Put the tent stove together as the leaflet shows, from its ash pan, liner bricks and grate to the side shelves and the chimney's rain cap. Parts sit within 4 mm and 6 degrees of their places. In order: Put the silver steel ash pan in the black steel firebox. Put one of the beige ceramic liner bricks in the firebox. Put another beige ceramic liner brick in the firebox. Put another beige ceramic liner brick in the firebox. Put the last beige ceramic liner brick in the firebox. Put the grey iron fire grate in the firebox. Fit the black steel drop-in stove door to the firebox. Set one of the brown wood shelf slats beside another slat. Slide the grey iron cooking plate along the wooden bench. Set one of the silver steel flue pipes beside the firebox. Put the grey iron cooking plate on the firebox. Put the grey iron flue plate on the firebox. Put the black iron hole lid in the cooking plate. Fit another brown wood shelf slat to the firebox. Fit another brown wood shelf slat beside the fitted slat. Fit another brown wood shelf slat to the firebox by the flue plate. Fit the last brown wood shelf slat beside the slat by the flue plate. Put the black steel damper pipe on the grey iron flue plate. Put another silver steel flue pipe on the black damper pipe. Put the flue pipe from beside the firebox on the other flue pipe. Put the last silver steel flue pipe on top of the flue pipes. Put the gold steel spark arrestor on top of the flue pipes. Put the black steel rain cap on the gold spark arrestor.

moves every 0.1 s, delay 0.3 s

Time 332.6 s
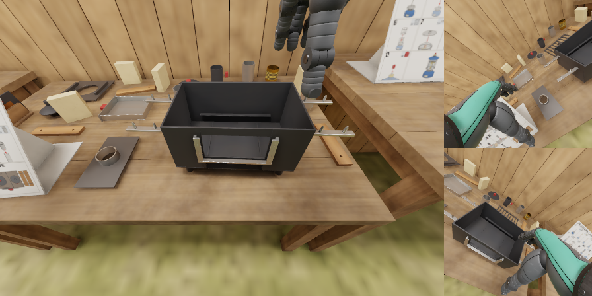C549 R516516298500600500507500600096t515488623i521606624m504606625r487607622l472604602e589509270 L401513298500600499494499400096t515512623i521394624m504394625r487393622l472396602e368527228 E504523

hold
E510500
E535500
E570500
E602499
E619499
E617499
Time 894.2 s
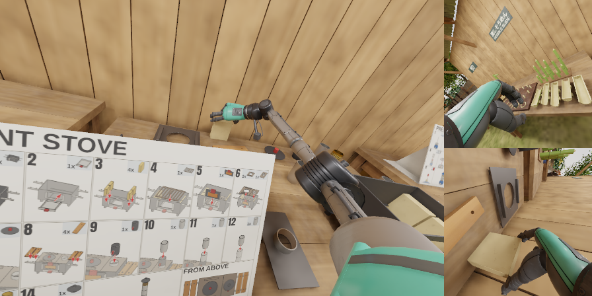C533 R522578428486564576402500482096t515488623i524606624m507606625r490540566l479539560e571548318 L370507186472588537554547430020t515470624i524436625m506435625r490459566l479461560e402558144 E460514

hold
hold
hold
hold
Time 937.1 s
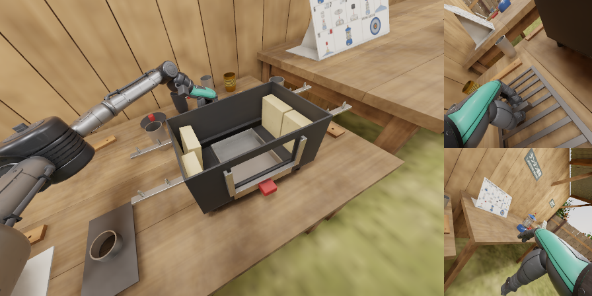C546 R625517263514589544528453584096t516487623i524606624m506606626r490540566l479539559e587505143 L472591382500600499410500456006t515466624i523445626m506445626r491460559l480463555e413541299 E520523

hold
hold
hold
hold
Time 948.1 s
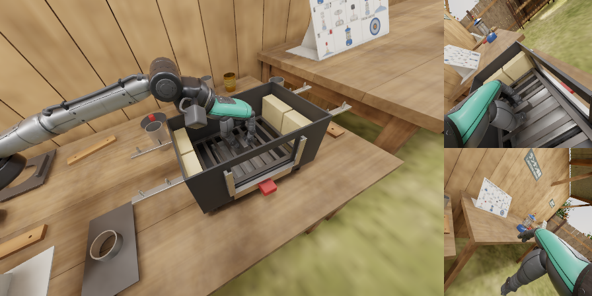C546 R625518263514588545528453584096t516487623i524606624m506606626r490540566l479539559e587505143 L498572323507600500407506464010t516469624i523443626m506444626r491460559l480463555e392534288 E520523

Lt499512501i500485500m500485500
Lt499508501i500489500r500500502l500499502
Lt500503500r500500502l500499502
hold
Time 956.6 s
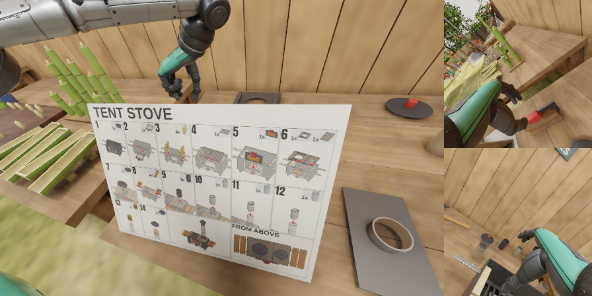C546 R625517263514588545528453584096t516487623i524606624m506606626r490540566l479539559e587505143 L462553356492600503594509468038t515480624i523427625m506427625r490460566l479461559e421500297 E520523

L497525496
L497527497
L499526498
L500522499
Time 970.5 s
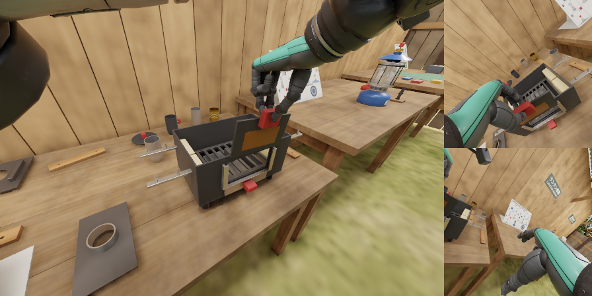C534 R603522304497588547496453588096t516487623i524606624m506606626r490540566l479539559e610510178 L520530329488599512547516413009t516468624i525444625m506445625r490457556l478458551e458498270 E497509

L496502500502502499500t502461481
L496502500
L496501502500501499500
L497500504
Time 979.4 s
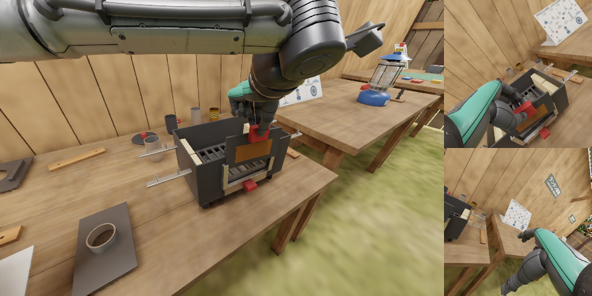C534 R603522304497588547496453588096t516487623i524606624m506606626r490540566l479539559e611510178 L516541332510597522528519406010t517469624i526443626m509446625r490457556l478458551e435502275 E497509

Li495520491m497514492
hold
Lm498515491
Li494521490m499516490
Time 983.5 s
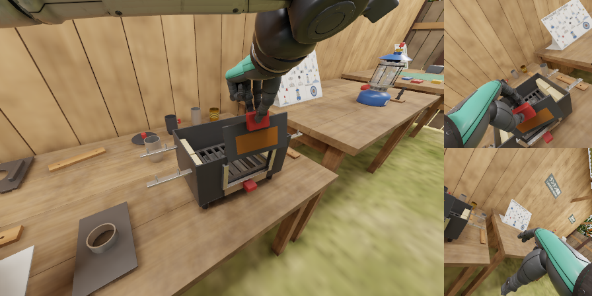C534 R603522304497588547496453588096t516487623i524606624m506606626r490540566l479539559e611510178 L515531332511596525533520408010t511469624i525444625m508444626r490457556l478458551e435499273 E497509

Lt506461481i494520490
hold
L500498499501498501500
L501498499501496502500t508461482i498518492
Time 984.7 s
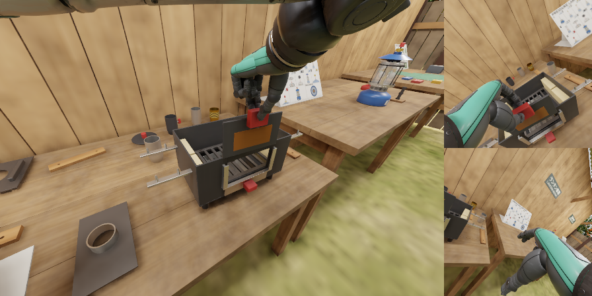C534 R603522304497588547496453588096t516487623i524606624m506606626r490540566l479539559e611510178 L515530332503597525542522412010t511469624i519444625m507444625r490457556l478458551e443497273 E497509

L501498498500496501500
Li494518491m497519488
hold
Lt512460480i491516491m497520487
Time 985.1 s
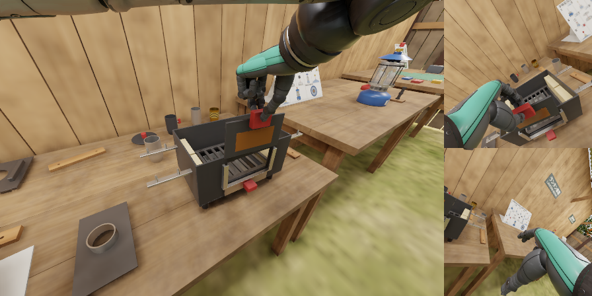C534 R603522304497588547496453588096t516487623i524606624m506606626r490540566l479539559e611510178 L516530331498597524549522416009t512469624i525445625m508444625r490457556l478458551e448497272 E497509

hold
hold
Lt513459480m498519488l502502503
Lm498519489
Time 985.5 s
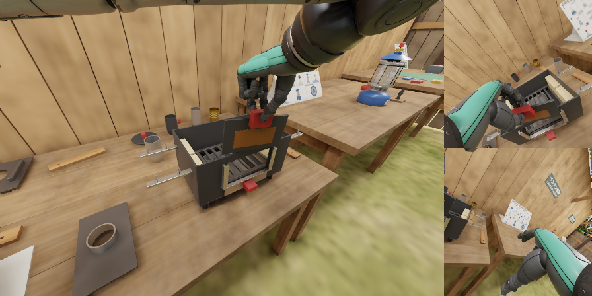C534 R603522304497588547496453588096t516487623i524606624m506606626r490540566l479539559e611510178 L516530331497597524550522416008t510470624i527448624m506444625r490457556l478458551e449497272 E497509

Lt511459480i494518491l502503503
Lt510459480
hold
Lt508459480m498518490
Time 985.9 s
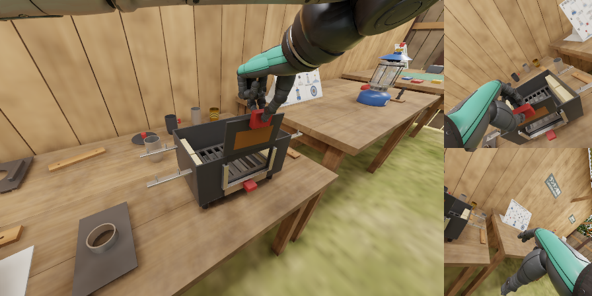C534 R603522304497588547496453588096t516487623i524606624m506606626r490540566l479539559e611510178 L516530331497597524550522416009t513470624i526446625m507445624r490457556l479460553e449497272 E497509

hold
hold
hold
hold
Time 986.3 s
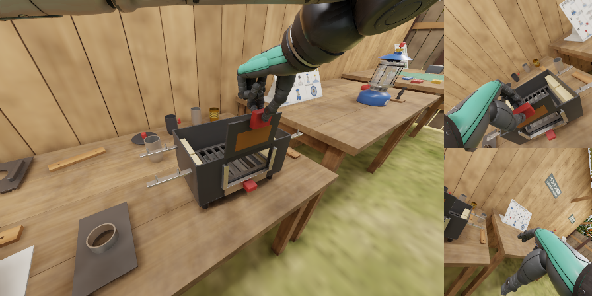C534 R603522304497588547496453588096t516487623i524606624m506606626r490540566l479539559e611510178 L516530331497597524550522416010t513470624i522445625m506446625r490457556l480462554e449497272 E497509

L500498499500498500500
L500498500500496500500
L501499500501495499500
L502499500501495499500
L502499499500496500500
L501498499500495500500e507498497
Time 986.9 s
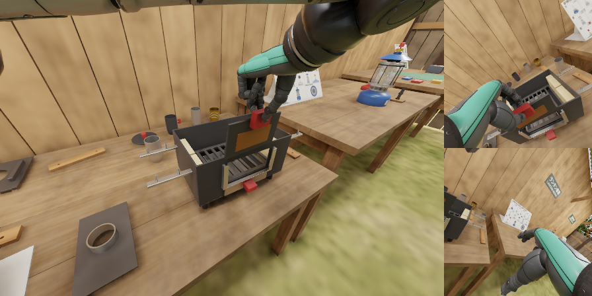C534 R603522304497588547496453588096t516487623i524606624m506606626r490540566l479539559e611510178 L516530331497597524552522418010t513470624i522445625m506446625r490457556l480462554e450497272 E497509

L501498499500495499500e506498497
L501498499501496499500
L501498499501496499500
L501498499501495499500
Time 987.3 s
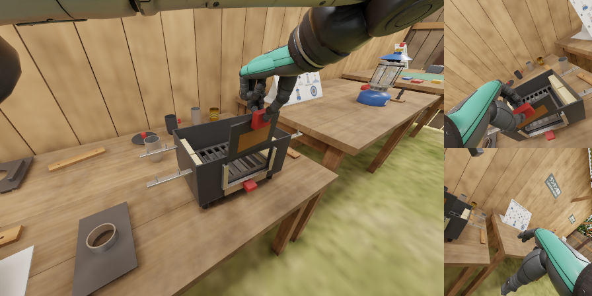C534 R603522304497588547496453588096t516487623i524606624m506606626r490540566l479539559e611510178 L517531331496597524558522422010t513470624i522445625m506446625r490457556l480462554e453498272 E497509

L501498499500495499500
L501499499500496500500
L501499500500498500500
L500498500
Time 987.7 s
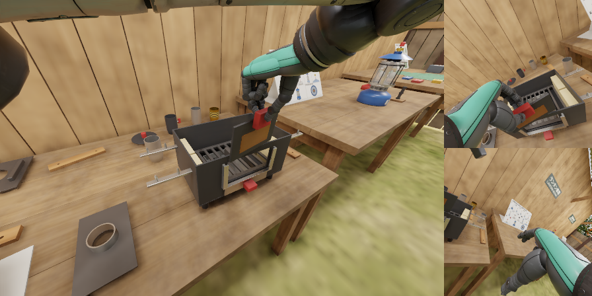C534 R603522304497588547496453588096t516487623i524606624m506606626r490540566l479539559e611510178 L517530331496597524563521426010t513470624i522445625m506446625r490457556l480462554e455497271 E497509

hold
hold
hold
L500498499500502500500
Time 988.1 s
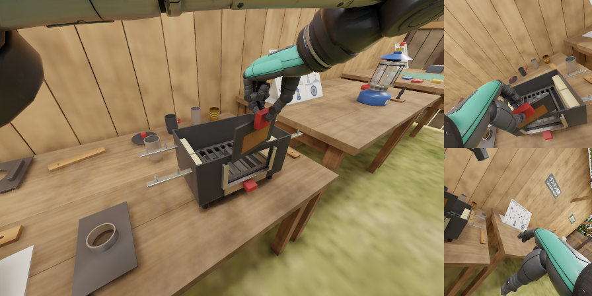C534 R603522304497588547496453588096t516487623i524606624m506606626r490540566l479539559e611510178 L518531331496597524566521428010t513470624i522445625m506446625r490457556l480462554e457498271 E497509

L500498499500505500500
L500498499500506500500
L500498499500506500500
L500498499500506500500
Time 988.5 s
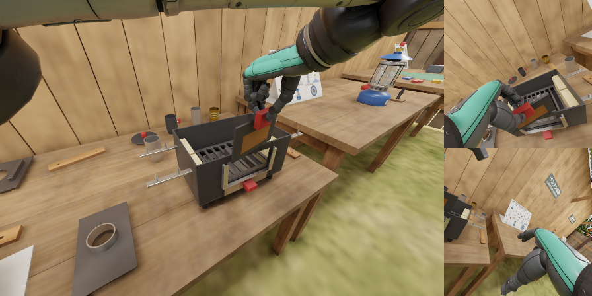C534 R603522304497588547496453588096t516487623i524606624m506606626r490540566l479539559e610510178 L518531331496597524565521427010t513470624i522445625m506446625r490457556l480462554e457498271 E497509

L500498499500506500500
L500498499500506500500
L500498499500507500500
L500498500500507500500
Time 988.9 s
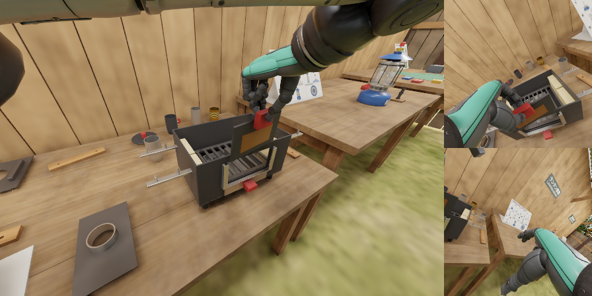C534 R603522304497588547496453588096t516487623i524606624m506606626r490540566l479539559e611510178 L518531331498597524558521421010t513470624i522445625m506446625r490457556l480462554e453498272 E497509

L499498500500506500500
L500499499500506500500e492497499
L500499499500506500500
L499500499
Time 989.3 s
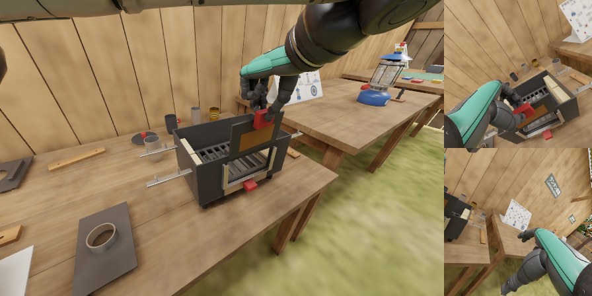C534 R603522304497588547496453588096t516487623i524606624m506606626r490540566l479539559e611510178 L518531331500597524550521416010t513470624i522445625m506446625r490457556l480462554e450498272 E497509

L499502500
L499504501
L499504501
L499502501
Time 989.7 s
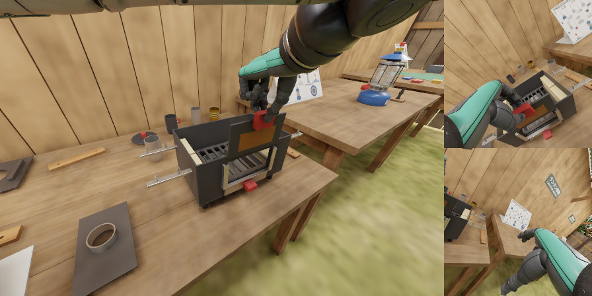C534 R603522304497588547496453588096t516487623i524606624m506606626r490540566l479539559e611510178 L518531331501597524545521413010t513470624i522445625m506446625r490457556l480462554e447497272 E497509

hold
hold
hold
L499498500
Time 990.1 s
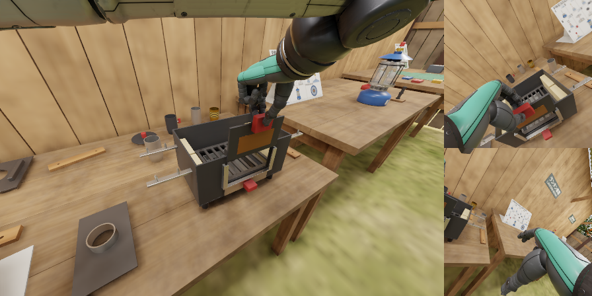C534 R603522304497588547496453588096t516487623i524606624m506606626r490540566l479539559e611510178 L518533332501597524545520413010t513470624i522445625m506446625r490457556l480462554e447498273 E497509

L498499502501501499500
L496499503
L497500503
L498502501
L499504500
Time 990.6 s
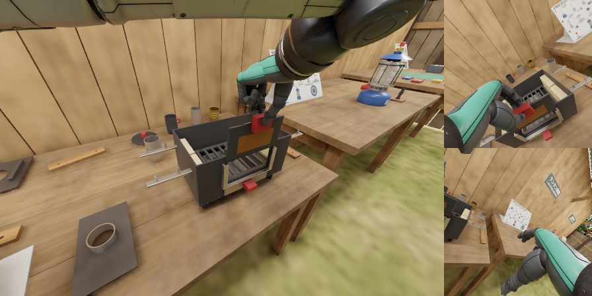C534 R603522304497588547496453588096t516487623i524606624m506606626r490540566l479539559e610510178 L518533332502597524545521413010t513470624i522445625m506446625r490457556l480462554e446498273 E497509

L499504500
L499504500501500500500
L499504499
L500505500500500500500
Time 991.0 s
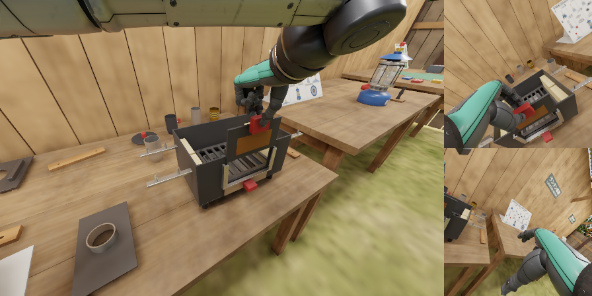C534 R603522304497588547496453588096t516487623i524606624m506606626r490540566l479539559e610510178 L517535333503597524544521413010t513470624i522445625m506446625r490457556l480462554e445499273 E497509

L500505501498500499500
L500505501
L499504501499500499500
hold
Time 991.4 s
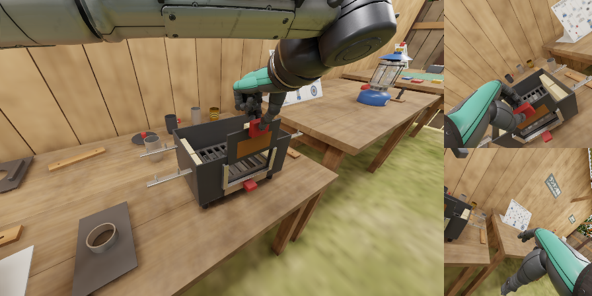C534 R603522304497588547496453588096t516487623i524606624m506606626r490540566l479539559e611510178 L517537333503597525545521413010t513470624i522445625m506446625r490457556l480462554e444500274 E497509

hold
L501500500
hold
L500498499499500503500
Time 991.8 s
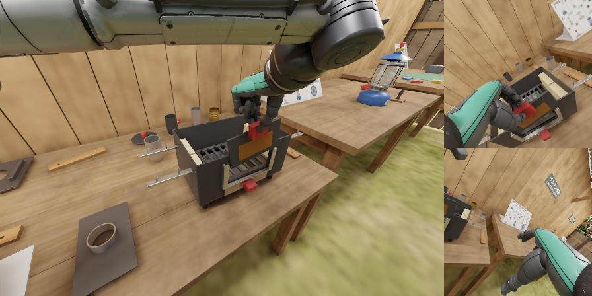C534 R603522304497588547496453588096t516487623i524606624m506606626r490540566l479539559e611510178 L516539334505597523545518413010t514470624i522445625m506446625r490457556l480462554e444501275 E497509

L499497499499500505500
L498497498499500505500
L497497497499500504500
L496497497499500503500
L497498498499500503500
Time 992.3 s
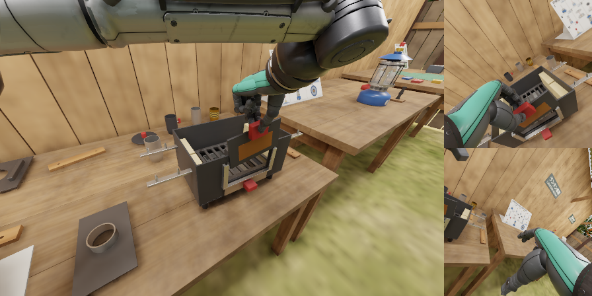C534 R603522304497588547496453588096t516487623i524606624m506606626r490540566l479539559e611510178 L516538333502598522544519412010t514470624i522445625m506446625r490457556l480462554e445501274 E497509

L498498499
hold
hold
hold
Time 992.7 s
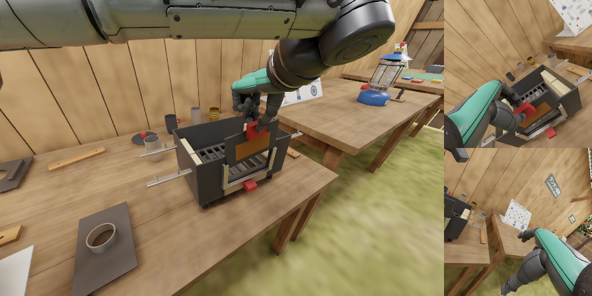C534 R603522304497588547496453588096t516487623i524606624m506606626r490540566l479539559e611510178 L515538333498598520543519412010t514470624i522445625m506446625r490457556l480462554e445500274 E497509

L499498499499500502500
L499497499499500503500
L499497499499500504500
L499498499499500503500
hold
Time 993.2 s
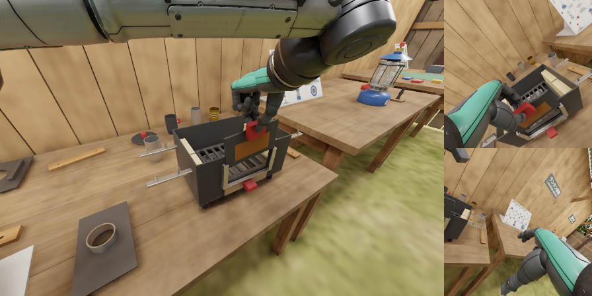C534 R603522304497588547496453588096t516487623i524606624m506606626r490540566l479539559e611510178 L515538332496598520543519412010t514470624i522445625m506446625r490457556l480462554e446500274 E497509

hold
L499499500499500502500
L501500501498500504500e509496497
L503501501498499505500
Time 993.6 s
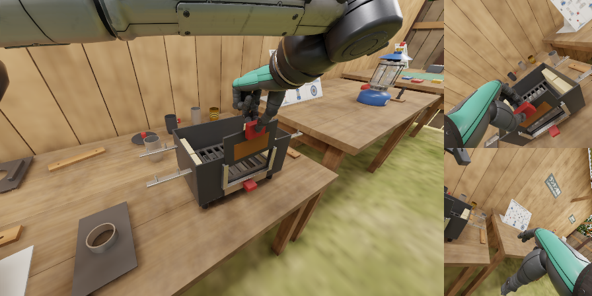C534 R603522304497588547496453588096t516487623i524606624m506606626r490540566l479539559e610510178 L514537332493598518542519412010t515470625i522445625m506446625r490457556l480462554e447500274 E497509

L504501501498499505500
L503502502498500504500
L502503501499500503500
L501504501499500502500
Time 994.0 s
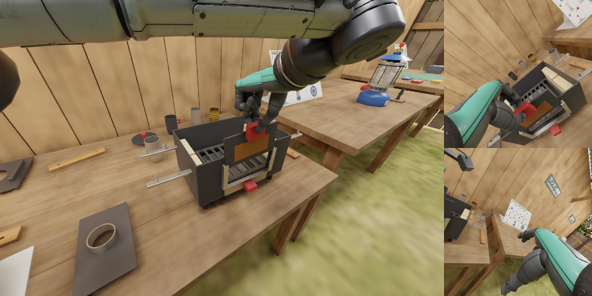C534 R603522304497588547496453588096t516487623i524606624m506606626r490540566l479539559e610510178 L515539333488598516542519411010t515470625i522445625m506446625r490457556l480462554e450499273 E497509

L501505501
hold
hold
hold
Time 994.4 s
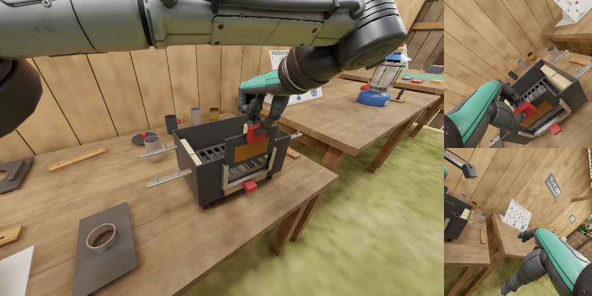C534 R603522304497588547496453588096t516487623i524606624m506606626r490540566l479539559e611510178 L516540334485598513541518411010t515470625i522445625m506446625r490457556l480462554e453501273 E497509

L499505499e499507504
L500512499e500513507
L500519499500499501500e500515507
L500521500e499512505
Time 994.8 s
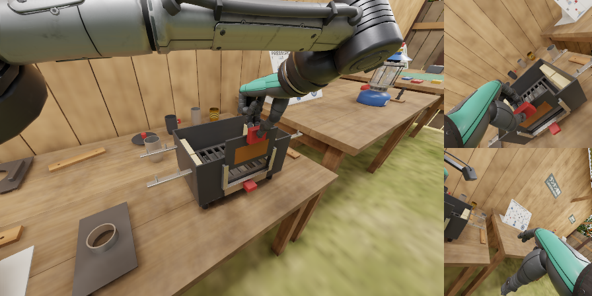C534 R603522304497588547496453588096t516487623i524606624m506606626r490540566l479539559e611510178 L516541334485598513541518411010t515470625i522445625m506446625r490457556l480462554e454501273 E497509

L499519499e499509504
L499516499e499507503
L499512500e499507503
L499507500e499508503
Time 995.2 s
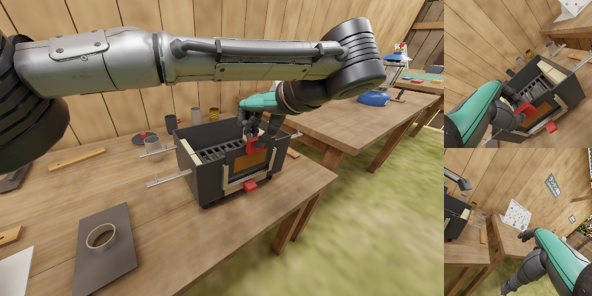C534 R603522304497588547496453588096t516487623i524606624m506606626r490540566l479539559e610510178 L516550333484598513542519411010t515470625i522445625m506446625r490457556l480462554e453507276 E497509

L499504500e497509503
L499502500e499506502
Le500506502
hold
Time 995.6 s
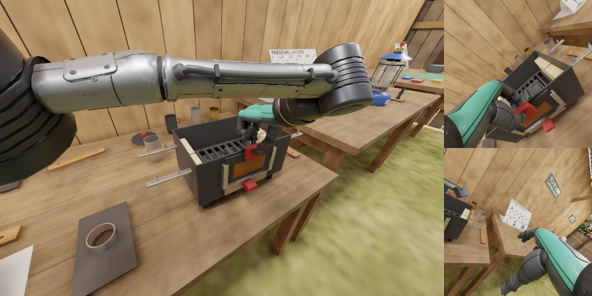C534 R603522304497588547496453588096t516487623i524606624m506606626r490540566l479539559e610510178 L516554333485598513542519411010t515470625i522445625m506446625r490457556l480462554e452510277 E497509

Ll499500500
hold
L499503500t505468487i498515493m499514492
Lt501489497i499505498m500505498l501500500
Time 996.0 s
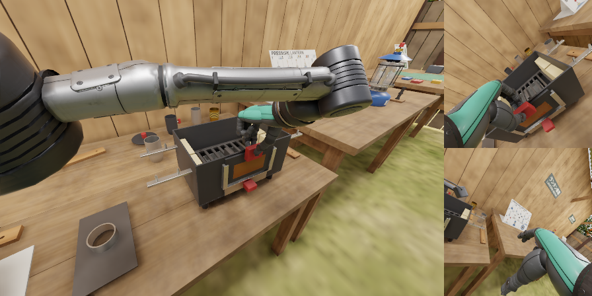C534 R603522304497588547496453588096t516487623i524606624m506606626r490540566l479539559e611510178 L516554333485598514542519411010t515470625i522445625m506446625r490457556l479462554e452512278 E497509

Lt500501500i500499500m501500500
Lt500501500i500498500m502499500
Lt500500499m501498500
Lt500500499i500496501m501497500
Lt500502499i500492501m501491500r500501502l501500501
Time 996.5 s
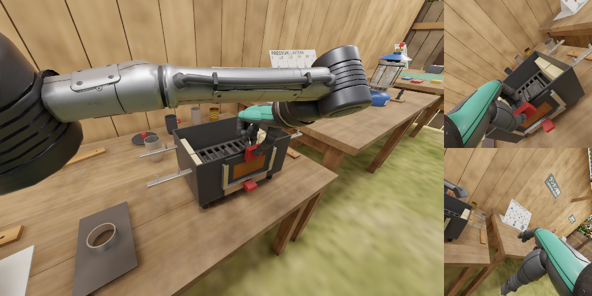C534 R603522304497588547496453588096t516487623i524606624m506606626r490540566l479539559e611510178 L516554334485598514542519411012t515472625i522445625m505446625r490457556l479462554e452512278 E497509

Lt500506500i500484501m500485500l501500502
Lt500505500i501483501m500489500r500502506l500499504
Lt500501500i501491500r500501504
Lt500498500i501499500l500499503
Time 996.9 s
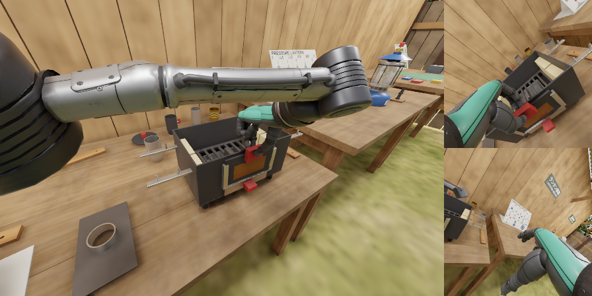C534 R603522304497588547496453588096t516487623i524606624m506606626r490540566l479539559e611510178 L516554334484598514542519411017t515475624i522443624m506441625r490458556l479462554e452512278 E497509

Li501503500r500500502
Lt500498500
Lr500500502
Lr500500502
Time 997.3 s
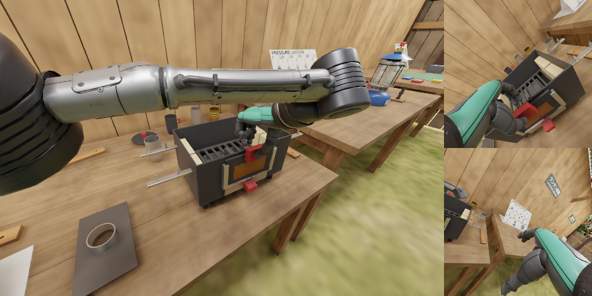C534 R603522304497588547496453588096t516487623i524606624m506606626r490540566l479539559e611510178 L516555333484598513542519411033t515478624i523428625m506431625r490459561l478461558e452512278 E497509

L500499500r500500502
L500498500r500500502
hold
L500498499
hold
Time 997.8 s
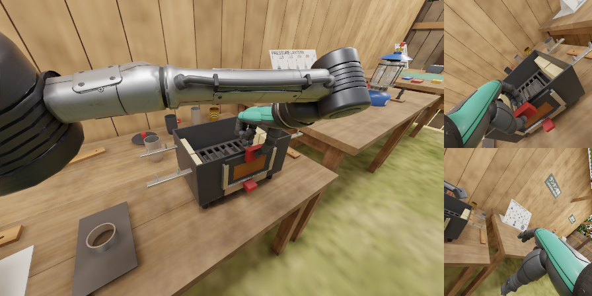C534 R603522304497588547496453588096t516487623i524606624m506606626r490540566l479539559e611510178 L516555333484598513542519411030t515476624i524431625m506431625r490459565l478461559e452512278 E497509

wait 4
L499500500
hold
hold
L500500500
hold
